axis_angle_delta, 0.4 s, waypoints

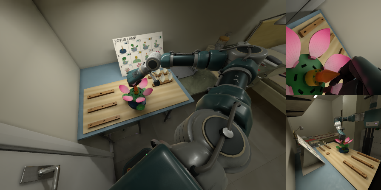R 467 -248 150, 32 -12 -94, 30 95 -2, 4, tips 16 34 124, 15 60 126, 7 45 63, -10 43 56, -22 42 51. Base. Head -37 55. Camera 109 -49 623, 45 -34 -82, -61 -79 0

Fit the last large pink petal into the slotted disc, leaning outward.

position: 0.0 0.1 -0.9; rotation: 0.33 -0.78 -0.54 2.7; gripper: 0.0; thumb: 0.1 0.7 -0.2; index: 0.1 -0.9 -0.2; middle: 0.0 0.0 0.0; ring: 0.0 0.0 0.0; little: 0.0 0.0 0.0
base: 0.0 -0.1 0.0
head: 0.2 0.0
